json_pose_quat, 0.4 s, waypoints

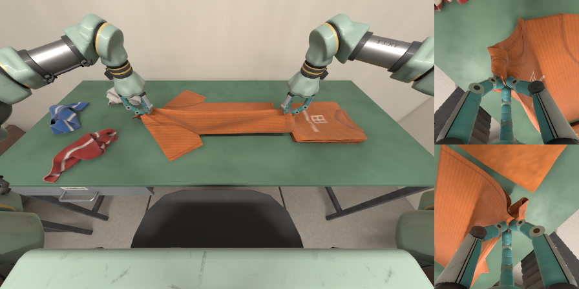R 548 -277 974, 10 0 -100, -100 -1 -10, 3, tips 0 -6 146, 8 7 146, -10 7 143. L 546 279 975, 10 0 -99, 99 1 10, 3, tips 0 6 145, 4 -10 145, -10 -6 141. Base. Head 0 52. Camera 102 0 1333, 61 0 -79, 0 -100 0
{"right": {"position": [0.548, -0.277, 0.974], "rotation": [0.034, -0.710, 0.702, -0.035], "gripper": 0.003, "thumb": [0.000, -0.006, 0.146], "index": [0.008, 0.007, 0.146], "middle": [-0.010, 0.007, 0.143]}, "left": {"position": [0.546, 0.279, 0.975], "rotation": [0.035, 0.704, 0.709, 0.037], "gripper": 0.003, "thumb": [0.000, 0.006, 0.145], "index": [0.004, -0.010, 0.145], "middle": [-0.010, -0.006, 0.141]}, "base": [0.000, 0.000, 0.000], "head": [0.000, 0.909]}

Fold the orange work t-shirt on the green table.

{"right": {"position": [0.535, -0.277, 1.015], "rotation": [0.044, -0.710, 0.702, -0.046], "gripper": 0.036, "thumb": [0.000, 0.026, 0.121], "index": [-0.028, -0.016, 0.109], "middle": [0.018, -0.010, 0.118]}, "left": {"position": [0.533, 0.279, 1.016], "rotation": [0.045, 0.703, 0.708, 0.048], "gripper": 0.033, "thumb": [0.000, -0.024, 0.122], "index": [-0.029, 0.016, 0.110], "middle": [0.015, 0.008, 0.120]}, "head": [-0.003, 0.908]}
